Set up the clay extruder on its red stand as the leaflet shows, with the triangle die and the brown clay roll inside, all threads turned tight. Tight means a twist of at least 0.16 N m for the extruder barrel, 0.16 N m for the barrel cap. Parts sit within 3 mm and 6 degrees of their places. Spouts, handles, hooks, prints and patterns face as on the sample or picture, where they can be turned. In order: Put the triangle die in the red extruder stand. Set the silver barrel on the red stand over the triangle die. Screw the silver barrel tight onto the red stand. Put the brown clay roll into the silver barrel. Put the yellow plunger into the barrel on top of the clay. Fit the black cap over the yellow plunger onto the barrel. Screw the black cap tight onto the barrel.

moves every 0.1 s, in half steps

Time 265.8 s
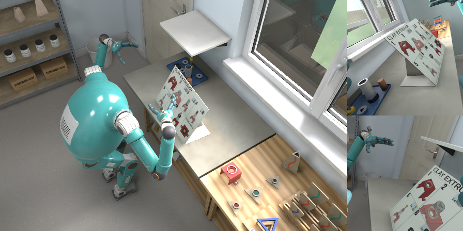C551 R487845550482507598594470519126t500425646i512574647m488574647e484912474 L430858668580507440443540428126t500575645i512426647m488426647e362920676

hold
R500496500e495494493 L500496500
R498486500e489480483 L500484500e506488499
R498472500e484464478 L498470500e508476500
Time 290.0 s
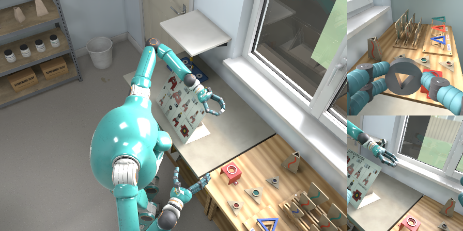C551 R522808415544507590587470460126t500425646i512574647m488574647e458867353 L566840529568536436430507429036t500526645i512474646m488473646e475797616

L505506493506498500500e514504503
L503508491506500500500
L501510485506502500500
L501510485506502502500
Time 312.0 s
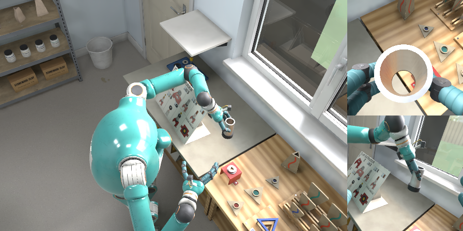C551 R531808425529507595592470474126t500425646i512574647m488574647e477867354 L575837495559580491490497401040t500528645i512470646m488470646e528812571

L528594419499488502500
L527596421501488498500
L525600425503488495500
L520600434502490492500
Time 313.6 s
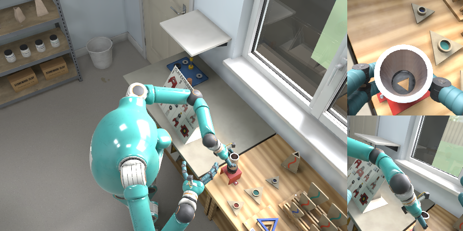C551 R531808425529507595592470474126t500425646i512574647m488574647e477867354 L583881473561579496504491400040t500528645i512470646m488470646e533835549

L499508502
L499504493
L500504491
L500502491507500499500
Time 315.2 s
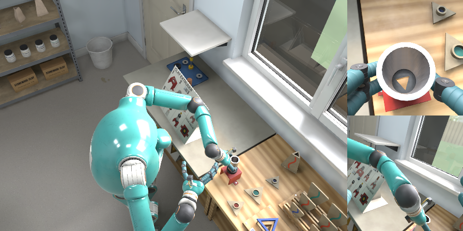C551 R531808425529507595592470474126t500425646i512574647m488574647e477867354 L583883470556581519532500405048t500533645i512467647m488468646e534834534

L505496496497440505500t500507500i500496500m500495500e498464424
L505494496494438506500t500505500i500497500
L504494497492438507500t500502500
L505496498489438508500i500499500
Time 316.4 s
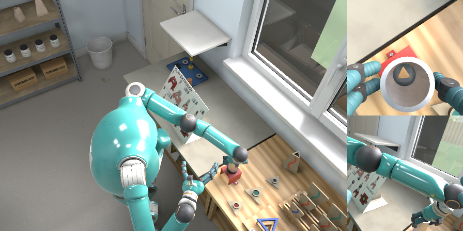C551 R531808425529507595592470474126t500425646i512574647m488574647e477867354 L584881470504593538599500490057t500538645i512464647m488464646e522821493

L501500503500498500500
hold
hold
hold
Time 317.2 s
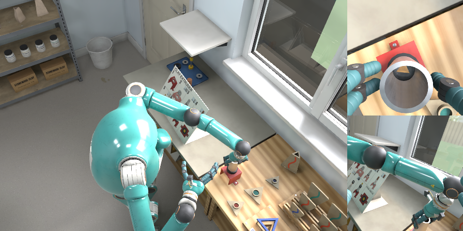C551 R531808425529507595592470474126t500425646i512574647m488574647e477867354 L584880470498597522599499512057t500538645i512464647m488464646e528822503

L503496504467442494500
L501496503471434491500
L498496504478424490500e512538566
L498496504484414491500
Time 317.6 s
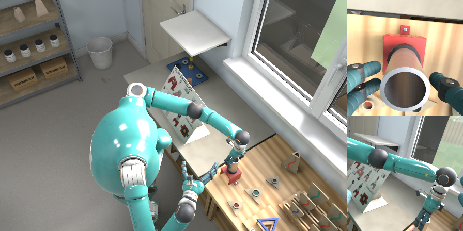C551 R531808425529507595592470474126t500425646i512574647m488574647e477867354 L584879470498600502579500561057t500538645i512464647m488464646e533828520

L499500502490408493500
L500500500496404495500t500496500i500503500m500503500
L498500499497404501500t500494500i500504500m500504500
L498500499499406502500t500497500i500503500m500503500
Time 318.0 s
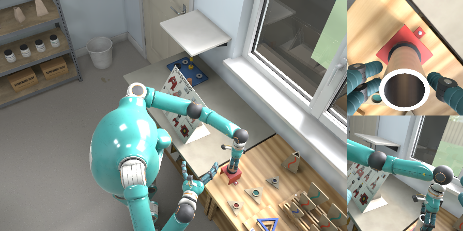C551 R531808425529507595592470474126t500425646i512574647m488574647e477867354 L584879470500600499520501598051t500534645i512466647m488466646e533832524

L500502500500418500500t500495500i500505500m500505500e494512490
L500502500500434500500t500495500i500505500m500505500
L498500499500462500500i500505500m500505500
Lt500495500i500505500m500505500
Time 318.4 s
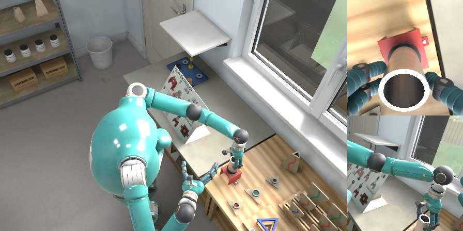C551 R531808425529507595592470474126t500425646i512574647m488574647e477867354 L584879470500600500480500598044t500531646i512470647m488470647e532834522

Lt500496499i500503499m500503499
Lt500485496i500511497m500511497
L500500500500504500500t500475491i500519494m500519494
L500500500500528500500t500472489i500521493m500521493
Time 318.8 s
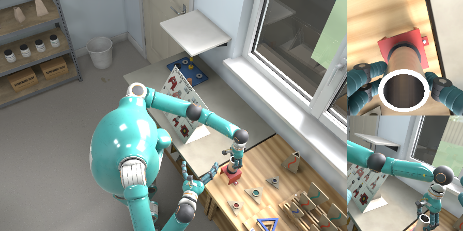C551 R531808425529507595592470474126t500425646i512574647m488574647e477867354 L584879470500600500484500599040t500529645i512471646m488472646e532834522

L500500500500556500500t500472489i500522494m500522494
L500498500500582500500
L501498498502600501500
L501498498502610501500
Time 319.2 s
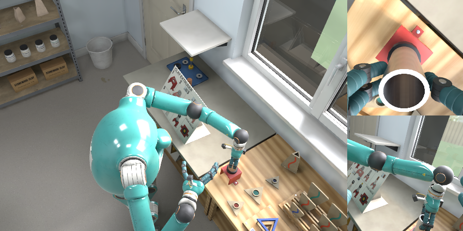C551 R531808425529507595592470474126t500425646i512574647m488574647e477867354 L585879470500600500537500593040t500529645i512472646m488472646e533832523

L501498498502610501500
L501498498502610501500
L499498497503610499500
L499498497501612498500e501496503
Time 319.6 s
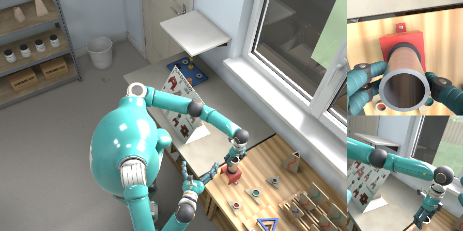C551 R531808425529507595592470474126t500425646i512574647m488574647e477867354 L585879470500600500597500525040t500529645i512472646m488472646e533829524

L499498497500612500500
L498498499502612501500
L498498499503610499500
L498498499501610498500
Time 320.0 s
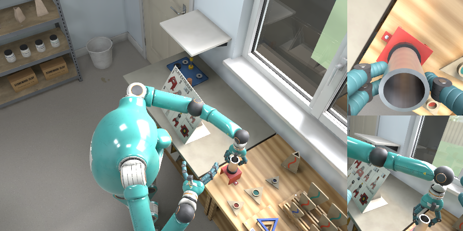C551 R531808425529507595592470474126t500425646i512574647m488574647e477867354 L585879470499600500589501455040t500529645i512472646m488472646e534828524

L498498499501612498500
L498498499503612499500
L498498499502610501500
L498498499502610501500e501500503
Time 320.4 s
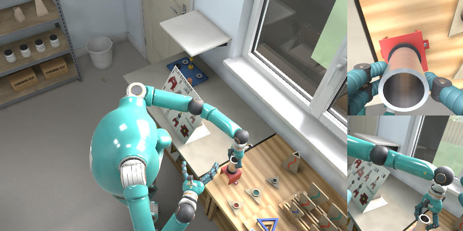C551 R531808425529507595592470474126t500425646i512574647m488574647e477867354 L585879470499600500516500401040t500529645i512472647m488472646e534825525

L497498501500610500500
L497498501500610500500
L497498501501612498500
L497498501503612499500
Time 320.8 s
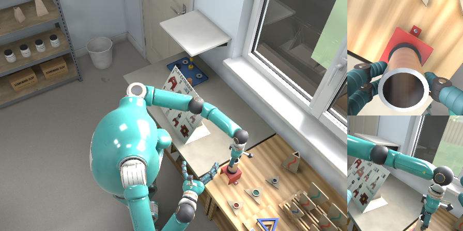C551 R531808425529507595592470474126t500425646i512574647m488574647e478867353 L584880470500600500447500415040t500529645i512471647m488472646e534825526

L499498502502610501500
L499498502502610501500
L499498502502610501500
L499498502502610501500
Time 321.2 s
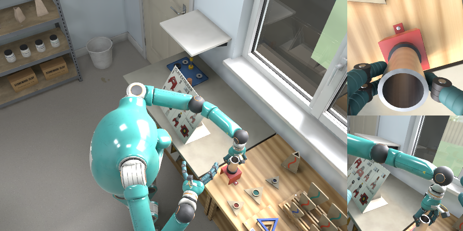C551 R531808425529507595592470474126t500425646i512574647m488574647e477867354 L584880470499600500400499492040t500528645i512471647m488472646e534823526

L499498502500608500500t500479493i500517495m500517495e499500502
L501498503500588500500t500493498i500506499m500506499
L500498500500564500500t500501500i500499500m500499500
L500498500501534498500t500502500i500498500m500498500
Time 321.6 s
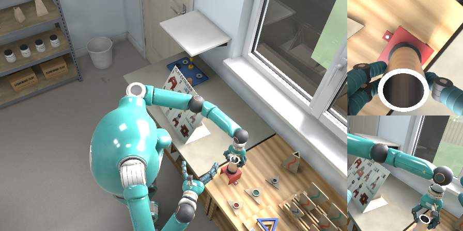C551 R531808425529507595592470474126t500425646i512574647m488574647e477867354 L584880470500600500411500546042t500530645i512471647m488471647e534823527

Lt500503500i500497500m500497500
L500498500500502500500i500497500m500497500
Lt500502500
Lm500498500
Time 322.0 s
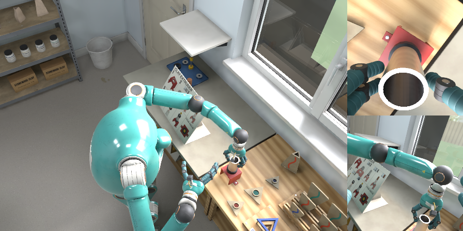C551 R531808425529507595592470474126t500425646i512574647m488574647e477867354 L584879470500600500414500551048t500533645i512467647m488468647e534823527

L500500500500494500500t500501500
L500500500500472500500t500501501
L500500500500444500500
L500500500500416500500
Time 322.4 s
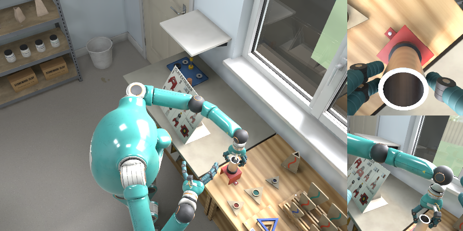C551 R531808425529507595592470474126t500425646i512574647m488574647e477867354 L584879470500600500403500523050t500534646i512467647m488467647e534823527

L500500500497398501500t500501500
L501500498498390499500
L500500500498388499500e499512497
L499500497498386499500
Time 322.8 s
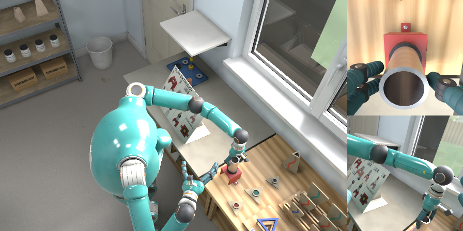C551 R531808425529507595592470474126t500425646i512574647m488574647e477867354 L584879470500600500412500453051t500535646i512467647m488467647e534824526

L501502498498386499500
L500500500498388499500
L500500500497388501500
L502500501497386501500
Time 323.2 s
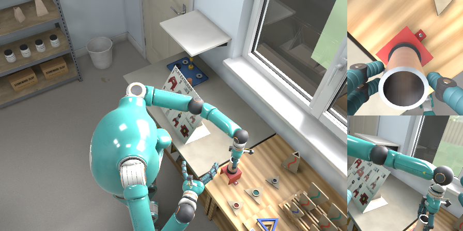C551 R531808425529507595592470474126t500425646i512574647m488574647e477867354 L584879470500600500476500403051t500535646i512467647m488467647e534825526

L502500501498386499500
L500500500500388500500
L500500500500388500500e498512495
L500500500498388499500
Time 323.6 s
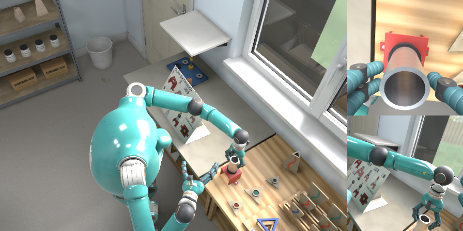C551 R531808425529507595592470474126t500425646i512574647m488574647e477867354 L584879470500600500565500424051t500535646i512467647m488467647e534827525

L500500500498386499500
L502498501498386499500
L500500500498386499500
L499500502498386499500
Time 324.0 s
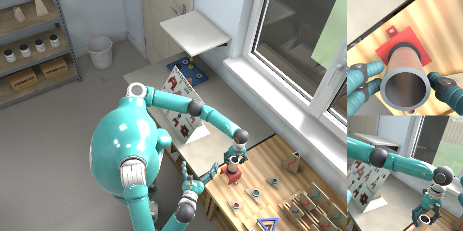C551 R531808425529507595592470474126t500425646i512574647m488574647e477867354 L585879470500600500600500500051t500535646i512467647m488467647e533829525

L500500500498388499500
L500502500497388501500e496514491
L499500502497388501500
L499500502500388500500
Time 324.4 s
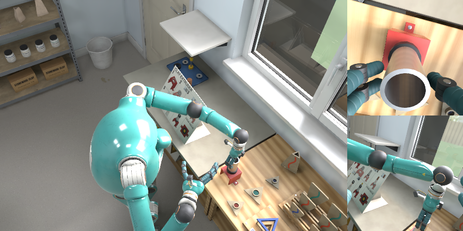C551 R531808425529507595592470474126t500425646i512574647m488574647e477867354 L584879470500600499574501567051t500535646i512467647m488467647e533831524

L500500500500388500500
L500500500498386499500
L499500502498390499500t500496500i500505500m500504500
L497502501498412499500t500495500m500505500
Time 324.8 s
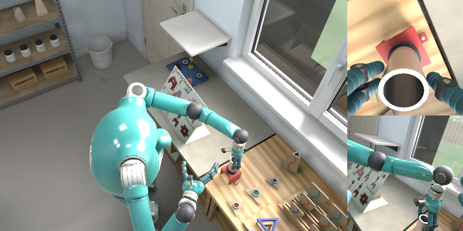C551 R531808425529507595592470474126t500425646i512574647m488574647e477867354 L584879471500600500500500600050t500534646i512467647m488467647e532833523

L498500499498436499500t500495500i500505500m500505500e497512494
L501500498500464500500t500495500i500506500m500501500
L500500500t500499500i500501500
Lt500489497i500508498m500508498
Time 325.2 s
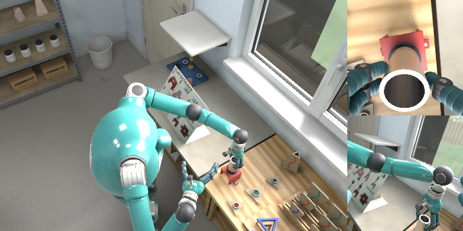C551 R531808425529507595592470474126t500425646i512574647m488574647e477867354 L584879470500600500470500595043t500531646i512472647m488469647e532834522

Lt500479493i500515496m500517496
L500500500500506500500t500471489i500522493m500523493
L502500501500528500500
L502500501500556500500t500472489i500522493m500523493
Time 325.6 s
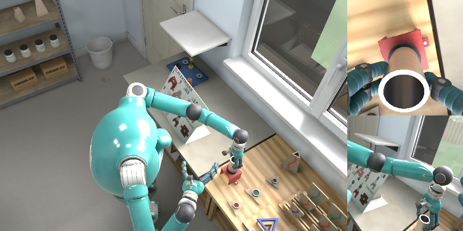C551 R531808425529507595592470474126t500425646i512574647m488574647e477867354 L584879470500600500484500599039t500528645i512473647m488471646e532834522

L502500501502584501500
L503498499502602501500
L501498498502612501500
L501498498501614498500
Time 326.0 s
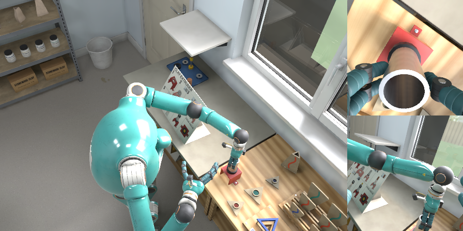C551 R531808425529507595592470474126t500425646i512574647m488574647e477867354 L584880471499600500557501582039t500528645i512473647m488471646e533831523

L501498498501614498500
L501498498503612499500e503494499
L501498498503612499500
L499498497502614501500
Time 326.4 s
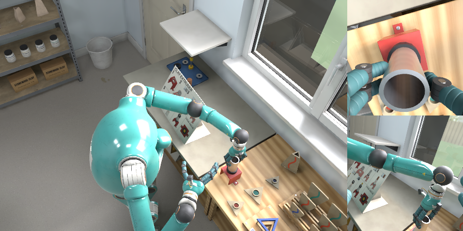C551 R531808425529507595592470474126t500425646i512574647m488574647e477867354 L585880470500600500597500523039t500528645i512473647m488471646e533830524

L499498497503614499500
L499498497503614499500
L497498496503614499500
L497498496500612500500
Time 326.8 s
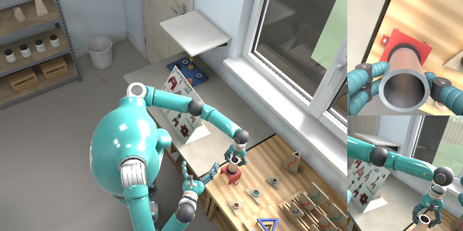C551 R531808425529507595592470474126t500425646i512574647m488574647e477867354 L585880470500600500575500434039t500528645i512473647m488471646e534827525

L496498498500612500500
L496498498502614501500e501498503
L496498498502614501500
L496498500502612501500
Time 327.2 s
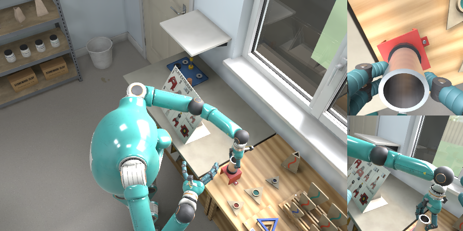C551 R531808425529507595592470474126t500425646i512574647m488574647e477867354 L585880470499600500510500401039t500528645i512473647m488471646e534826525

L496498500500612500500
L496498500500612500500
L497498501503612499500
L497498501503614499500
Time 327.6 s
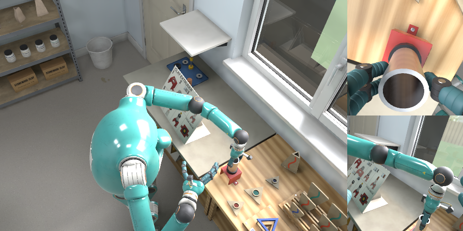C551 R531808425529507595592470474126t500425646i512574647m488574647e477867354 L584880470500600500433500426039t500528645i512473647m488471646e534824526

L496498503502614501500
L498498504502614501500e499500502
L498498504503612499500
L499498502503608499500t500479493i500517495m500517495
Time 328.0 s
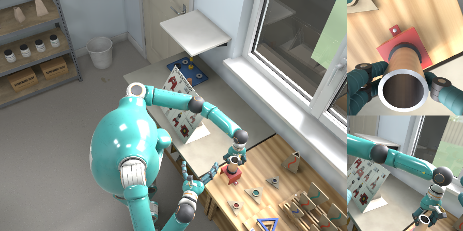C551 R531808425529507595592470474126t500425646i512574647m488574647e477867354 L584880470500600500401500511039t500528645i512473647m488471646e534824526

L501498503502590501500t500493498i500506499m500506499
L501498503500566500500t500501500i500499500m500499500
L501498503500534500500t500502500i500498500m500498500
L499498502500512500500t500503500i500497500m500497500
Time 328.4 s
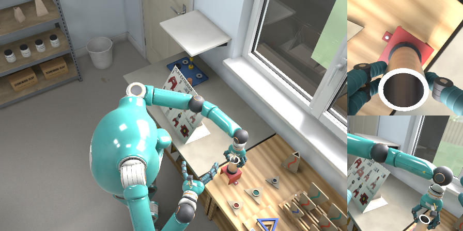C551 R531808425529507595592470474126t500425646i512574647m488574647e477867354 L584880470499600500413500550044t500531645i512470647m488469647e534823527

Lt500503500i500497500m500497500
L500500500i500497500m500497500
L500500500500494500500m500499500
L500500500500472500500t500501500i500498500
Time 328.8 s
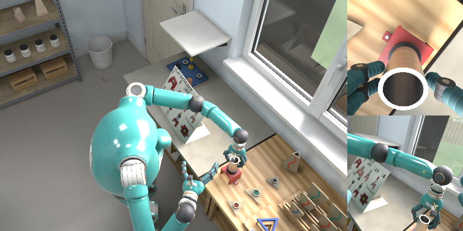C551 R531808425529507595592470474126t500425646i512574647m488574647e477867354 L584880470500600500412500547049t500533645i512468647m488466647e534823527

L500500500500444500500t500501500
L501500498498416499500
L499500497498396499500
L500500500498390499500e499510497
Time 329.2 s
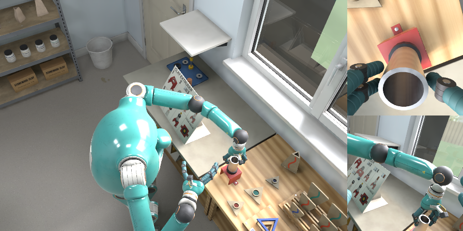C551 R531808425529507595592470474126t500425646i512574647m488574647e477867354 L584880470500600500402500482050t500534645i512467647m488467647e534823527

L500500500498388499500
L500500500497388501500
L501500498497386501500
L501500498500388500500
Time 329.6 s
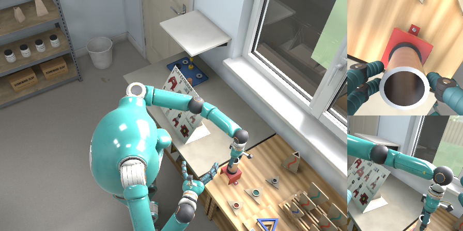C551 R531808425529507595592470474126t500425646i512574647m488574647e477867354 L584880470500600499439499421050t500534645i512467647m488467647e534825526

L501500498500388500500
L500500500498388499500e498512499
L499500502498388499500
L500500500498386499500
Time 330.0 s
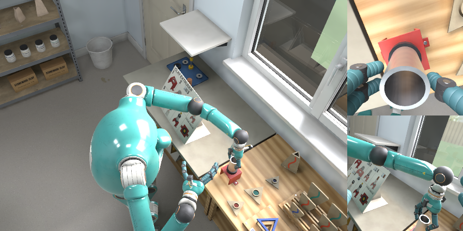C551 R531808425529507595592470474126t500425646i512574647m488574647e477867354 L584880470500600500529500404050t500534645i512467647m488467647e534827525

L503500499498386499500
L502502501498388499500
L500500500498388499500
L499500502497388501500
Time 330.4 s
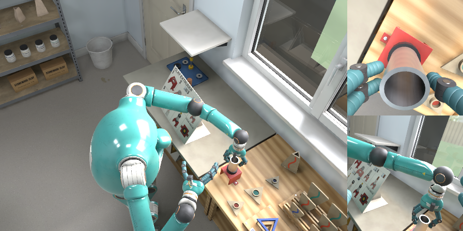C551 R531808425529507595592470474126t500425646i512574647m488574647e477867354 L585880470500600500591500458050t500534645i512467647m488467647e534828525

L499500502497388501500e498514495
L500500500500386500500
L500500500500388500500
L499500502498388499500
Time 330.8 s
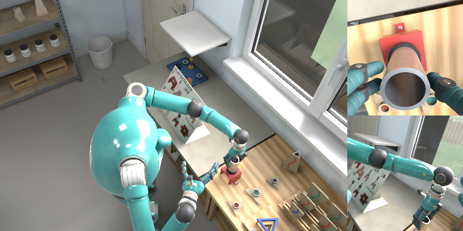C551 R531808425529507595592470474126t500425646i512574647m488574647e477867354 L585880470500600500595500530050t500534645i512467647m488467647e533830524

L499500502498388499500
L500500500498388499500
L500500500498388499500
L500500500498388499500e497516494
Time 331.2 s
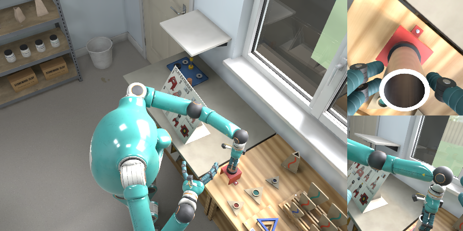C551 R531808425529507595592470474126t500425646i512574647m488574647e477867354 L584880470500600500531500595050t500534645i512467647m488467647e533832524

L498500499498390499500t500496501i500505500m500504500
L498502499499410502500i500506500m500505500
L500498500500436500500t500495500m500505500
L500498500500466500500t500494500i500506500m500505500
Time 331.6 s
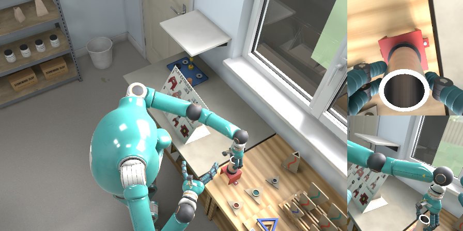C551 R531808425529507595592470474126t500425646i512574647m488574647e477867354 L584880470500600500476500597044t500531646i512471647m488470647e532834522

Lt500498500i500502500m500501500
L500500500500498500500t500488497i500509497m500508498
Lt500478492i500518494m500516495
Lt500470488i500523492m500522493
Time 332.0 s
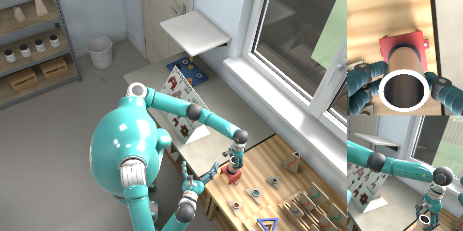C551 R531808425529507595592470474126t500425646i512574647m488574647e477867354 L584880470499600500471500596040t500529645i512472647m488472646e532834522

L500500500500506500500
L500498500500528500500i500523493m500522494
L502498501500556500500
L502498501500582500500
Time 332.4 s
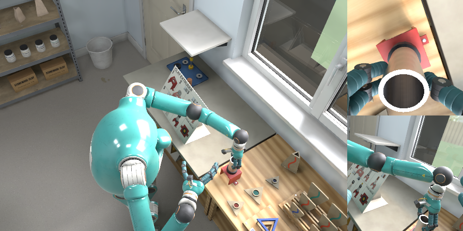C551 R531808425529507595592470474126t500425646i512574647m488574647e477867354 L584880470499600500500500600039t500528645i512472647m488472646e532833523

L501498498500600500500
L501498498502608501500
L501498498503608499500
L501498498503610499500e502494501
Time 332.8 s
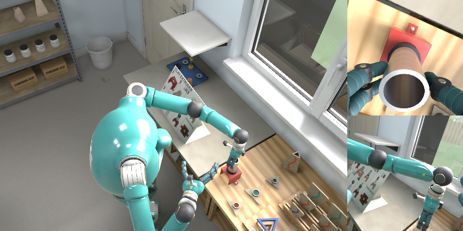C551 R531808425529507595592470474126t500425646i512574647m488574647e477867354 L584880471500600500571500570039t500528645i512472646m488472646e533831524

L501498498502610501500
L499498497502610501500
L499498497503610499500
L499498497501610498500
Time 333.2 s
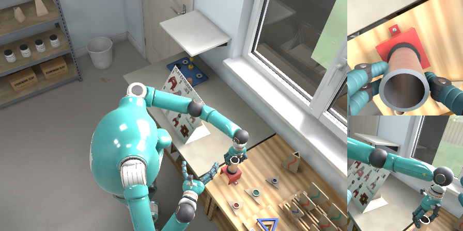C551 R531808425529507595592470474126t500425646i512574647m488574647e477867354 L585880470500600500600500495039t500529645i512472647m488472646e533829524

L499498497500608500500
L497498496502608501500
L497498496503610499500
L496498498501610498500e501498503
